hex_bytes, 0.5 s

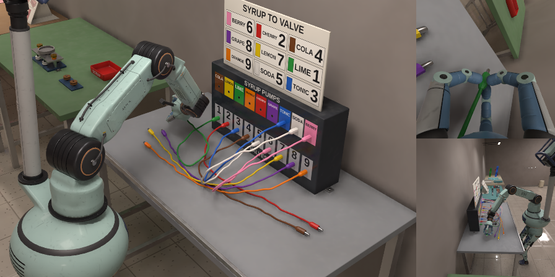R -136 1041 1910, -36 52 77, 66 -44 61, 11, tips 0 -15 132, 9 5 130, -12 8 132. Base. Camera 1101, 0 52 85, 100 0 0

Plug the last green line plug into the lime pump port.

92E6F259150C60AA47FFF8007EB80882C8138237D4806815800800800
